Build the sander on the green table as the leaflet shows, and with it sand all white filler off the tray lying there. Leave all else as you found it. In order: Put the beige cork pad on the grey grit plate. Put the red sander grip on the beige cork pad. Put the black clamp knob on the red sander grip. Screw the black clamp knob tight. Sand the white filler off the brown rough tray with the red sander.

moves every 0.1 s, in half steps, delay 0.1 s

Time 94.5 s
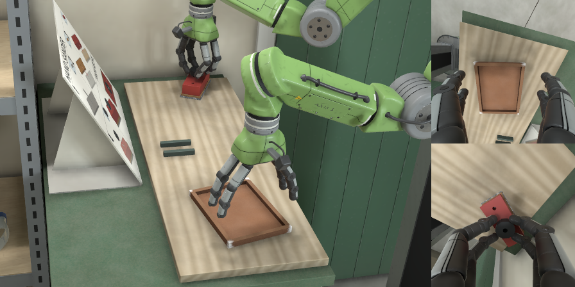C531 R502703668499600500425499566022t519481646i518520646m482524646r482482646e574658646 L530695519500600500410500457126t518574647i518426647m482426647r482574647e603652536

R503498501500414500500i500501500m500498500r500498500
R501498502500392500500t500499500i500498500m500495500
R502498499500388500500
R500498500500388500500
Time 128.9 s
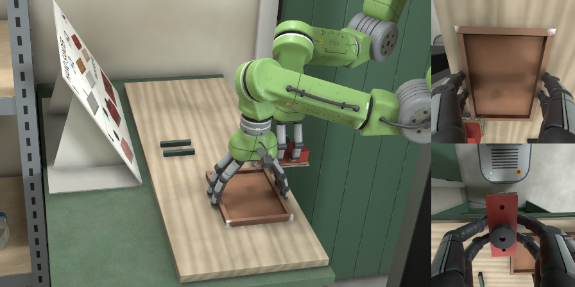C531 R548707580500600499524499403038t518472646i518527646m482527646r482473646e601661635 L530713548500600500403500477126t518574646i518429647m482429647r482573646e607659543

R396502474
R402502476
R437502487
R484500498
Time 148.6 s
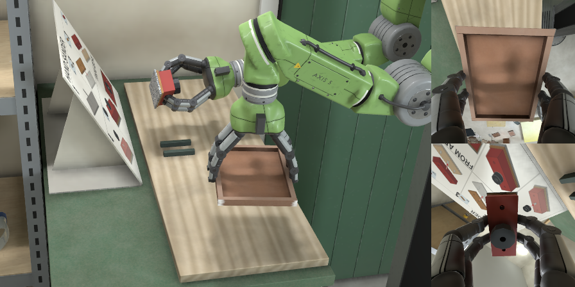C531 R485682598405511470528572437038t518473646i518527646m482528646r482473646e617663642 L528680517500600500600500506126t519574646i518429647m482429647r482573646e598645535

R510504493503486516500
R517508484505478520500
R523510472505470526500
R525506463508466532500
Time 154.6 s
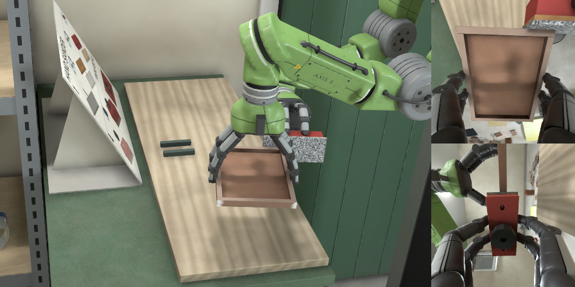C531 R550681547505500400500600500038t518473645i518528646m482528646r482473645e613661642 L528680517500600500600500504126t518574646i518430647m482429647r482573646e599642535

R414500488
R384496486
R382494485
R382492485
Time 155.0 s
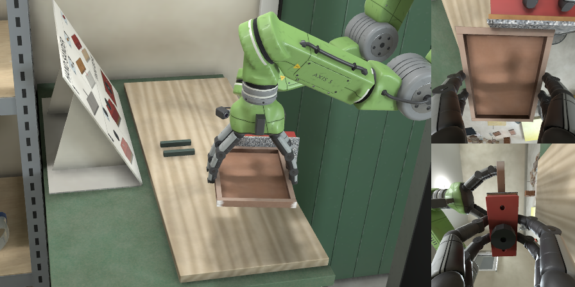C531 R534682546506500400500600500038t518473645i518528646m482528646r482473645e602662637 L528680516500600499600500506126t518574646i518429647m482429647r482573646e599642535

R384492486
R385492488
R391492487
R430492490 L504500509
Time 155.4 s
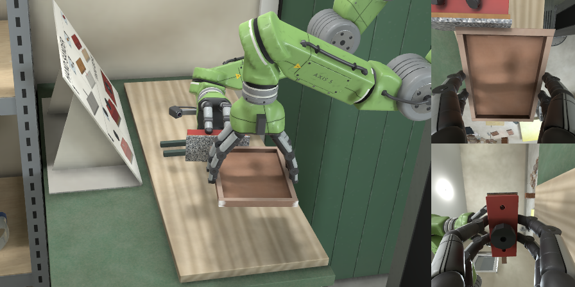C531 R510682544507499400500600499038t518473646i518528646m482528646r482473645e578658629 L528680516500600499600500508126t519574646i518429647m482429647r482573646e599642535

R480494494
R545498497
R592494500
R623498502
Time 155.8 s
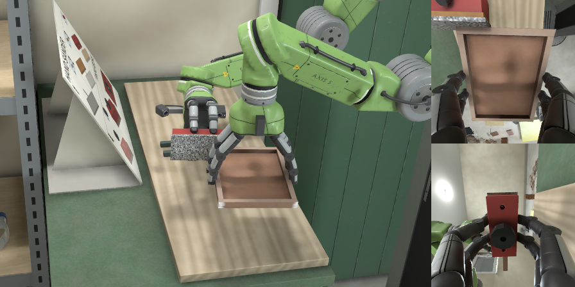C531 R508682544506500400500600500038t518473645i518528646m482528646r482473645e572656628 L528680516500600499600500508126t518574646i518429647m482429647r482574646e599642535

R626496503
R623498502
R620500499
R620500499
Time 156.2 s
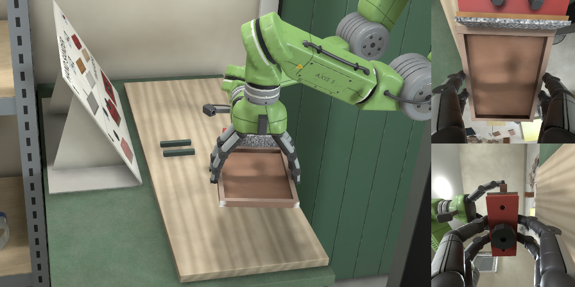C531 R533681546505501400500600501038t518473645i518528646m482528646r482473645e596661635 L529680516500600499600500506126t518574646i518430647m482429647r482573646e599642535

R615498501
R579496500
R536498501
R508498518
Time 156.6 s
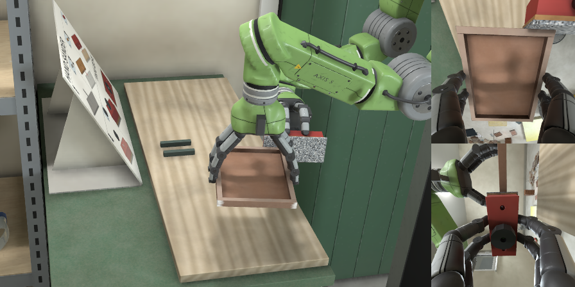C531 R551681547505500400500600500038t518473645i518528646m482528646r482473645e613660643 L528680517500600499600500504126t518574646i518430647m482429647r482573646e599642535

R498496538
R487478550
R480458553
R476446555 L504496500500498500500
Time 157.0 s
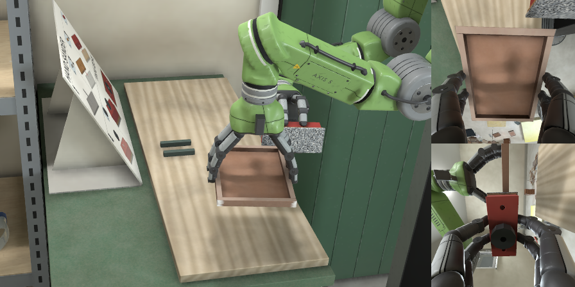C531 R549679554506500400500600500038t518473646i518528646m482528646r482473645e616660642 L528680517500600500600500506126t519574646i518429647m482429647r482573646e599642535

R475444553
R475444553 L503498501
R476450548
R483466532
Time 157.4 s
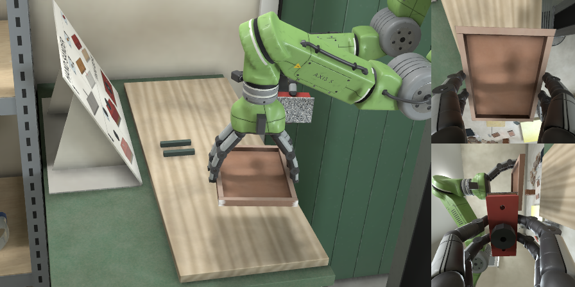C531 R544668565506500400500600500038t518473646i518528646m482528646r482473645e616659640 L528680517500600500600500507126t519574646i518429647m482429647r482573646e599642535

R495486513
hold
hold
hold
hold
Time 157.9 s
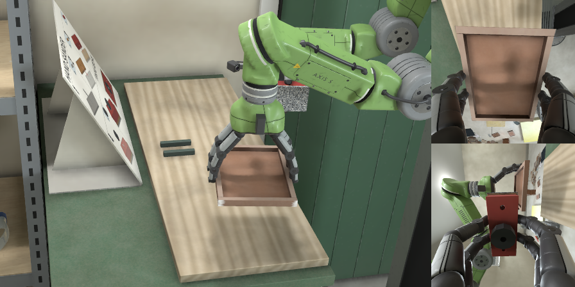C531 R542666568506500400500600500038t518473646i518528646m482528646r482473645e615658639 L528680517500600500600500507126t519574646i518429647m482429647r482573646e599642535

hold
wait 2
R514514487e498502501 L503498501500544500500e504484500
R527530472e517508508 L503498501500588500500
R534536467 L503498501500610500500
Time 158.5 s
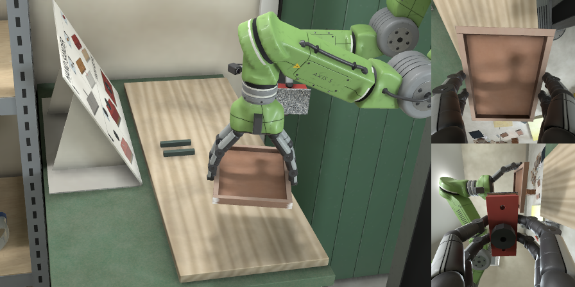C531 R543668566506500400500600500038t518473646i518528646m482528646r482473645e615658639 L528680517501600500599499486126t519574646i518429647m482429647r482573646e599641535

R534536467 L503498501500608500500
R533536466 L503496501501608502500
R533536466 L503498501500608500500
R532538468e506502508 L502498499500608500500e505476502
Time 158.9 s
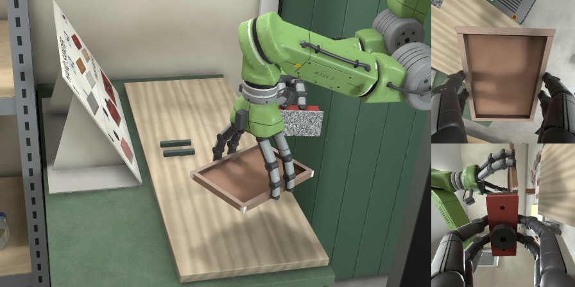C531 R550676559506500400500600500038t518473646i518528646m482528646r482473645e618659641 L528680517500600500560500420126t519574646i518429647m482429647r482573646e600637535

R530534465e501504513 L501498502500600500500
R522520442 L503498501500564500500
R515506421 L503498501498526501500
R507498433
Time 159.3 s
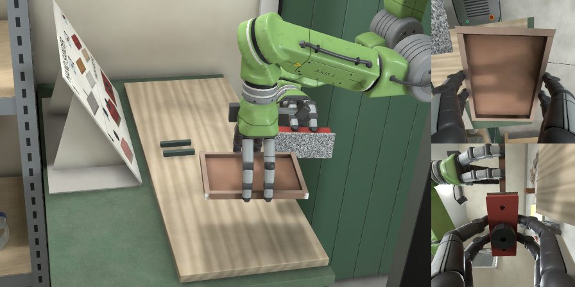C531 R555682548506500400500600500038t518473646i518528646m482528646r482473645e618660644 L528680517500600500507500400126t519574646i518429647m482429647r482573646e601633535

R502498460
R479498483
R461494491
R467494495 Li499564498m499564498r499425496
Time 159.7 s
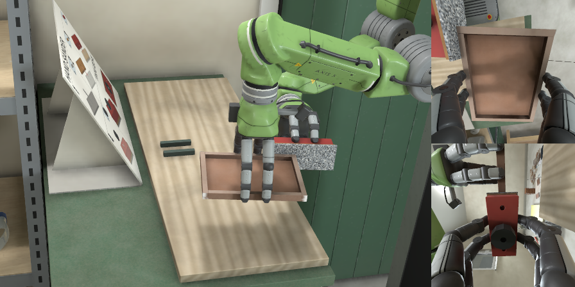C531 R553682541506500400500600500038t518473645i518528646m482528646r482473645e613661643 L528680516500600499505499400126t518574646i518430647m482430647r482574646e601633535

R493494494
R540496497
R580494502501500502500
R571496501
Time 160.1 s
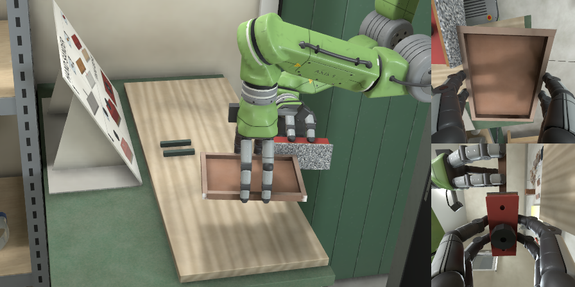C531 R554682541505500400500600500038t518473645i518528646m482528646r482473645e612661643 L528680517500600499504499400126t518574646i518430647m482429647r482574646e602633535

R526496499
R463496495
R420496492
R431494492 L499500503502496499500
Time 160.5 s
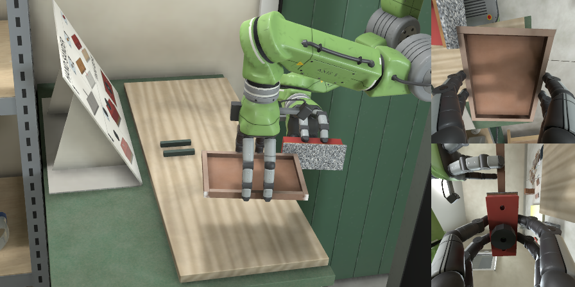C531 R556682541505500400499600500038t518473645i518528646m482528646r482473645e616660646 L528680517500600499505499400126t518574646i518430647m482430647r482574646e601633535

R475496494
R541496499 L505498506
R585494504
R574496504
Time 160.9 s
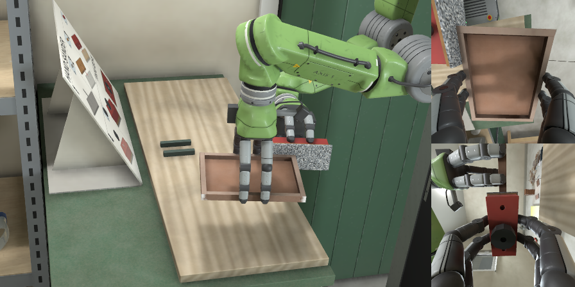C531 R554682541505501400500600501038t518473645i518528646m482528646r482473645e612661643 L528680516500600499504499400126t518574646i518430647m482429647r482574646e601633535

R526496499
R460496494
R417496491
R430496490
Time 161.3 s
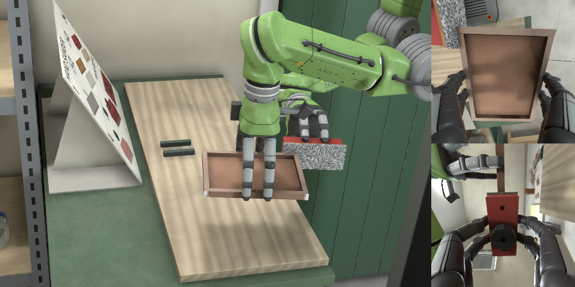C531 R556682541505500400499600500038t518473645i518528646m482528646r482473645e616660646 L528679517500600499505499400126t518574646i518430647m482429647r482574646e601633535

R475496494
R543494498
R585492504
R572496505
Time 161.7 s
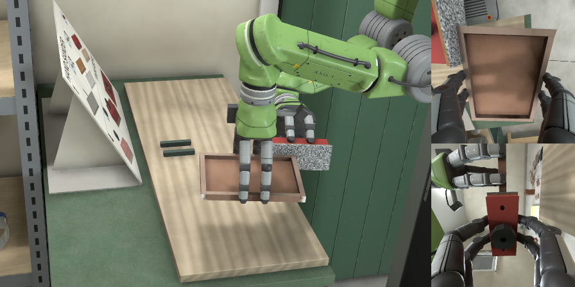C531 R554682541505501400500600501038t518473645i518528646m482528646r482473645e612661643 L528680516500600499504499400126t518574646i518430647m482429647r482574646e601633535

R525496502
R460496494
R419498490
R430496490
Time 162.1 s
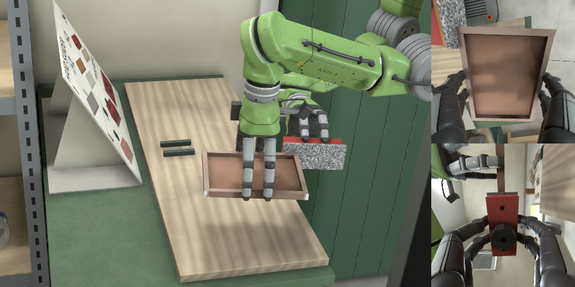C531 R556682541505500400499600500038t518473645i518528646m482528646r482473645e616660646 L528679517500600499505499400126t518574646i518430647m482430647r482574646e601633535

R475494494
R541494499
R585492504
R574496504
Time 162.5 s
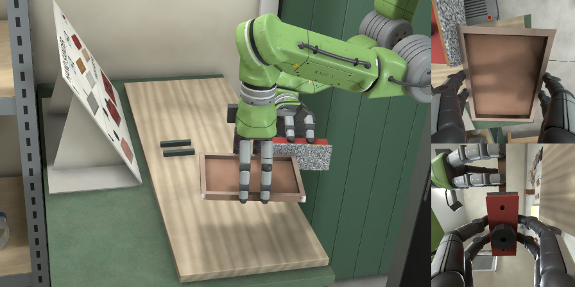C531 R554682541505501400500600501038t518473645i518528646m482528646r482473645e612661643 L528680516500600499504499400126t518574646i518430647m482429647r482574646e601633535

R526496499
R458496495
R417496491
R430496490
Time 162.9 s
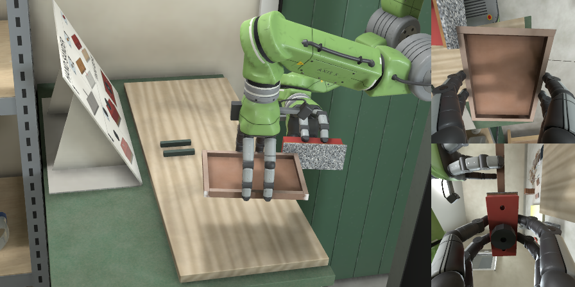C531 R556682541505500400499600500038t518473645i518528646m482528646r482473645e616660646 L528679517500600499505499400126t518574646i518430647m482429647r482574646e601633535

R478496495
R543494498 Lt501462505i499564498m499563498r499425496
R585492504
R572496505
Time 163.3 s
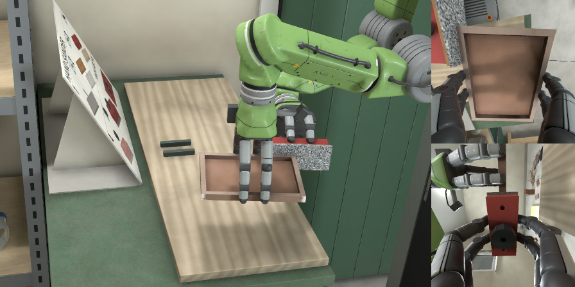C531 R554682541505501400500600501038t518473645i518528646m482528646r482473645e612661643 L528680516500600499504499400126t518574646i518430647m482429647r482574646e601633535

R529496500
R480496496 L497500503
R457498497
R462496517
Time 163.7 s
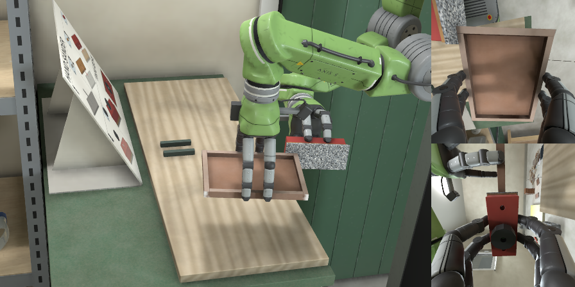C531 R559682541505501400499600501038t518473645i518528646m482528646r482473645e617660647 L528680517500600499505499400126t519574646i518430647m482429647r482574646e601633535

R479496542
R477496561
R457494561
R428496539
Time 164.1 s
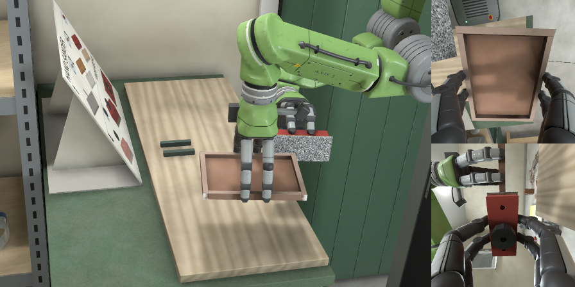C531 R552682550506501400500600501038t518473645i518528646m482528646r482473645e616660644 L528680517500600500506500400126t519574646i518429647m482429647r482573646e601633535

R405498512
R391498496
R398496493
R437496497
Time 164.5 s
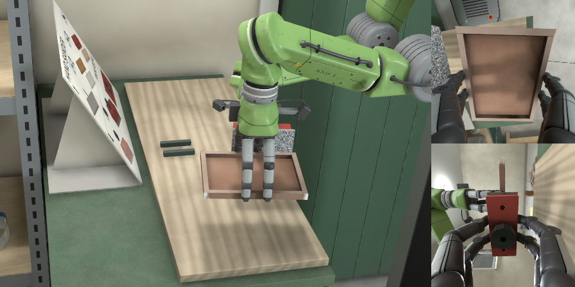C531 R532682553506500400500600500038t518473645i518528646m482528646r482473645e602662637 L528680517500600500506500400126t519574646i518429647m482429647r482573646e601633535

R480496500
hold
hold
hold
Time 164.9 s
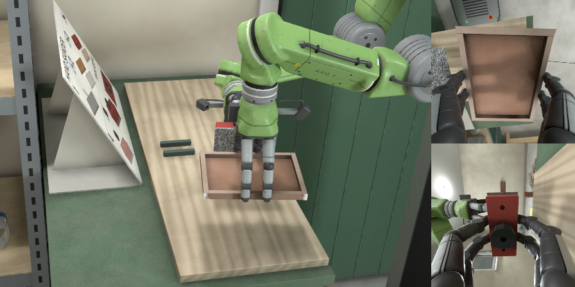C531 R527682552506500400499600500038t518473645i518528646m482528646r482473645e595661635 L528680517500600500506500400126t519574646i518429647m482429647r482573646e602633536

hold
L497500499
R498500501 L497500499
hold
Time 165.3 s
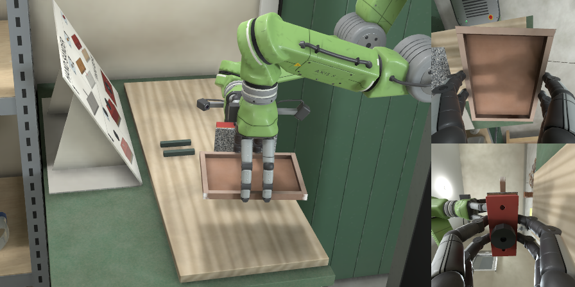C531 R527682552506501400500600501038t518473645i518528646m482528646r482473645e595661635 L528680517500600500506500400126t519574646i518429647m482429647r482573646e601633535

hold
hold
R460496498
R417496496
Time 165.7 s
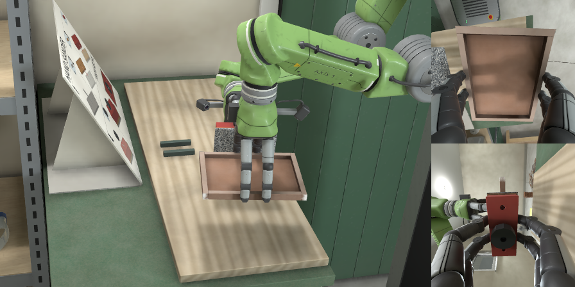C531 R526682552506501400500600501038t518473646i518528646m482528646r482473645e595661635 L528680517500600500506500400126t519574646i518429647m482429647r482573646e601633535

R392494494
R397500489
R410496475
R435496457
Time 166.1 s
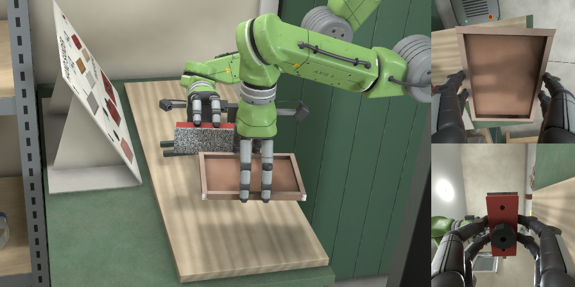C531 R505682550506500400500600500038t518473645i518528646m482528646r482473645e575657631 L527680517500600500506500400126t519574646i518429647m482429647r482573646e601633535

R468496449
R494496448
R505498458
R510496469
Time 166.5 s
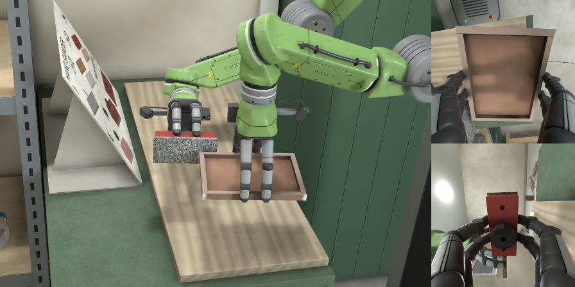C531 R498682540506500400500600500038t518473645i518528646m482528646r482473645e562651625 L528680517500600500506500400126t519574646i518429647m482429647r482573646e601633535

R527498488
R544498496
R539498498
R514496498
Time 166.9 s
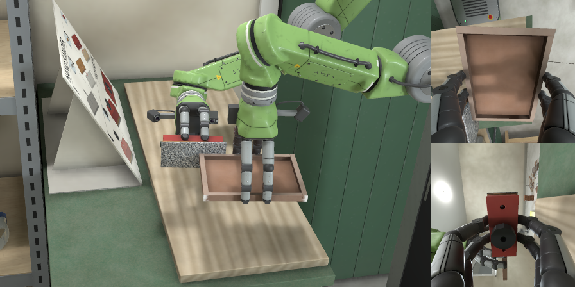C531 R503682538506501400500600501038t518473645i518528646m482528646r482473645e566653624 L528680516500600499507499400126t519574646i518430647m482430647r482574646e601633535

R464498494
R425498490
R433494493
R479496496
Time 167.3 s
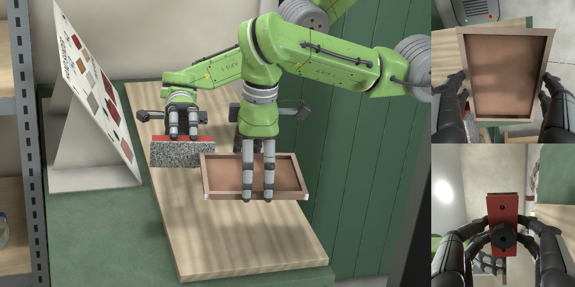C531 R494682537507500400500600500038t518473646i518528646m482528646r482473645e558649622 L528680516500600499508499400126t519574646i518429647m482430647r482574646e601633535

R544498500
R587494503 Lt499462505i500564498r500424495
R579496504
R530494499
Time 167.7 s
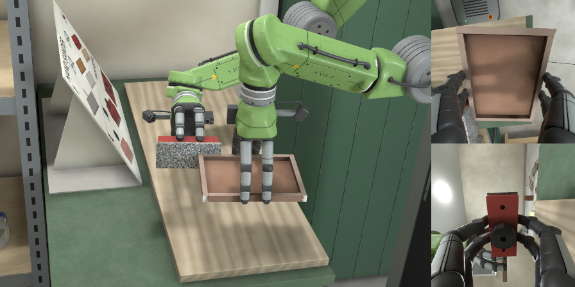C531 R502682538506501400500600501038t518473645i518528646m482528646r482473645e564652624 L528680516500600499508499400126t519574646i518430647m482430647r482574646e602633535

R464498492
R420502488
R431496492 L495502504502504499500
R479496496
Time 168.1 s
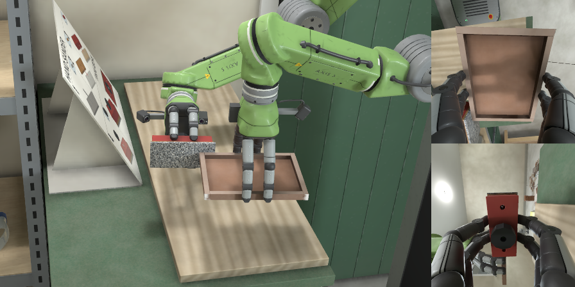C531 R494682537507500400500600500038t518473646i518528646m482528646r482473645e558648622 L527680516500600499508499400126t518574646i518429647m482430647r482574646e601633535

R547496501
R589492504
R580494503
R530494499
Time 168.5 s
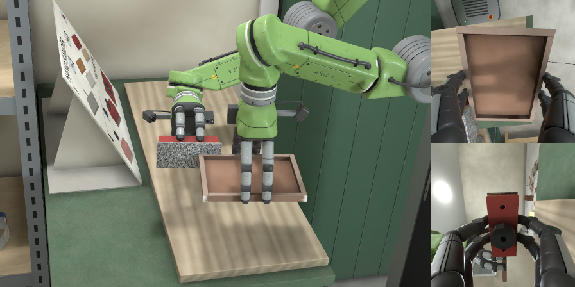C531 R502682538506501400500600501038t518473645i518528646m482528646r482473645e564652624 L528680516500600500508500400126t518574646i518430647m482430647r482574646e602633535

R459498492
R418502489
R431496492
R480496496 L501500506
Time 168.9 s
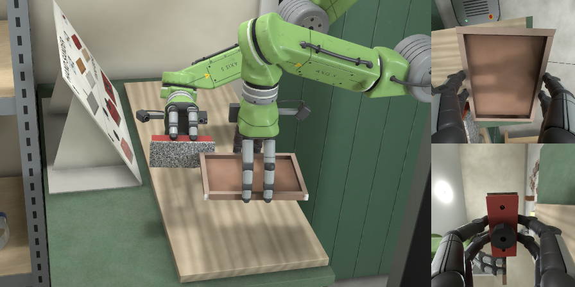C531 R494682537507500400500600500038t518473646i518528646m482528646r482473645e558648622 L527680516500600500508500400126t518574646i518429647m482430647r482574646e601633535

R547496501
R590492506
R580494503 Lt500461505i500563498m500562498
R530494498
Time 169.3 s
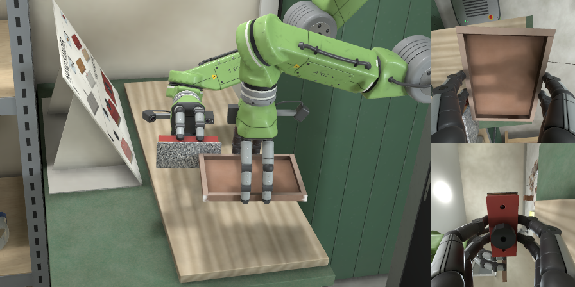C531 R502682538506501400499600501038t518473645i518528646m482528646r482473645e564652624 L528680516500600500508500400126t518574646i518430647m482430647r482574646e602633535

R461500491
R418504489
R431496492
R479494496
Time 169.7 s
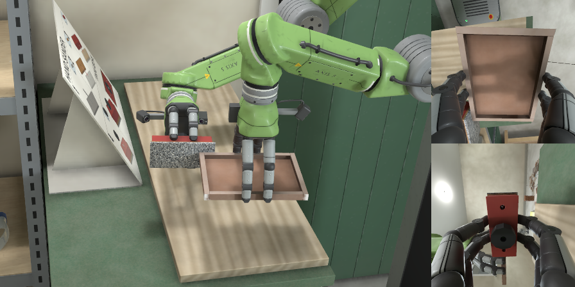C531 R494682537507500400500600500038t518473646i518528646m482528646r482473645e558648622 L527680516500600500508500400126t519574646i518429647m482430647r482574646e601633535

R548496500
R589492504
R580494503
R530494499
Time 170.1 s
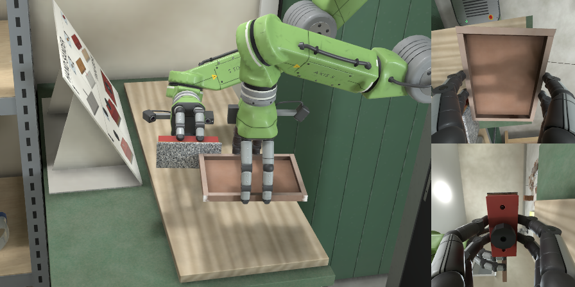C531 R502682538506501400499600501038t518473645i518528646m482528646r482473645e564652624 L528680516500600500508499400126t519574646i518430647m482430647r482574646e602633535

R461500491
R418502489
R430496490
R476496495
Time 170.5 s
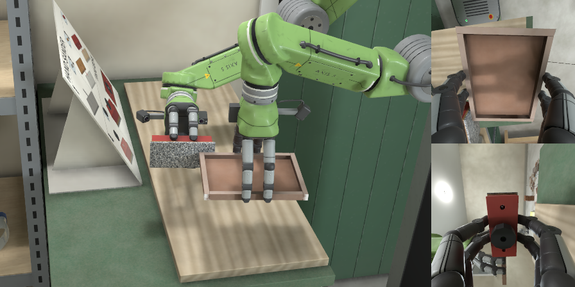C531 R494682537507500400500600500038t518473646i518528646m482528646r482473645e558648622 L527680516500600500508500400126t519574646i518429647m482430647r482574646e601633535

R526496499
R549490507
R545494526
R520494546
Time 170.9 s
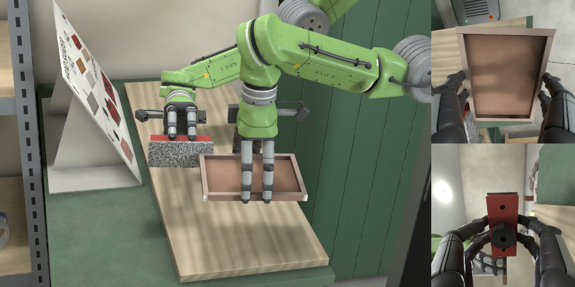C531 R497682538506501400499600501038t518473646i518528646m482528646r482473645e559649623 L528680517500600500508500400126t518574646i518429647m482429647r482573646e602633535

R507484560
R512472560
R529460546
R546450530
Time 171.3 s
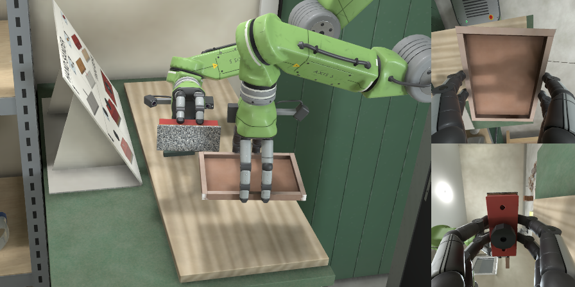C531 R500678549505501400500600501038t518473645i518528646m482528646r482473645e567653628 L527680517500600500506500400126t518574646i518429647m482429647r482573646e601633535

R559446515
R560448506
R540464502
hold
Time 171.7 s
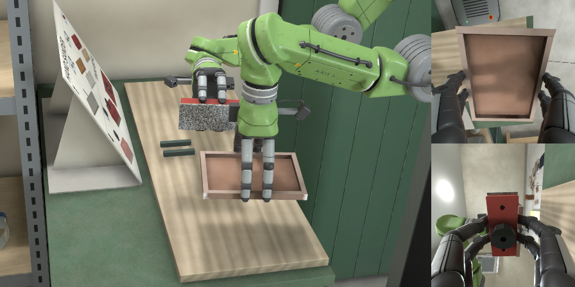C531 R510668552505501400499600501038t518473645i518528646m482528646r482473645e580656632 L528680517500600500506500400126t518574646i518429647m482429647r482573646e601633535

hold
hold
hold
hold
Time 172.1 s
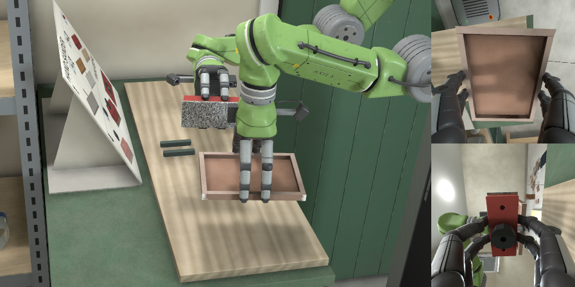C531 R510668552506501400500600501038t518473645i518528646m482528646r482473645e581656632 L527680517500600500506500400126t518574646i518429647m482429647r482573646e601633535

Lm500561499r500424495
hold
L504498500
R504496500 L505498502
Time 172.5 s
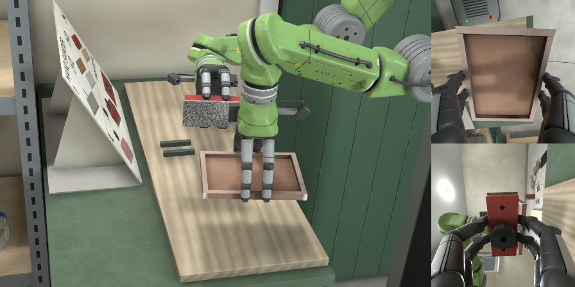C531 R511668552506501400499600501038t518473645i518528646m482528646r482473645e582656632 L528680517500600500506500400126t518574646i518429647m482429647r482573646e601633535

hold
hold
R495512504 L503496501500544500500
R486524508 L503496501500588500500
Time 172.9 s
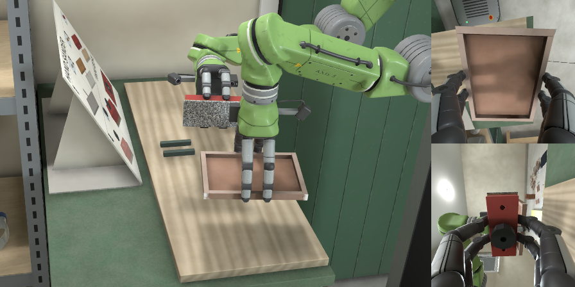C531 R511668552506501400499600501038t518473645i518528646m482528646r482473645e582656632 L528680517500600500504500400126t518574646i518429647m482429647r482573646e602633535

R480532509 L503498501500608500500
R478532510 L503498501500608500500
R478532510e481494497 L503498501500608500500e500500500
R480530509e471498498 L502498499501608502500
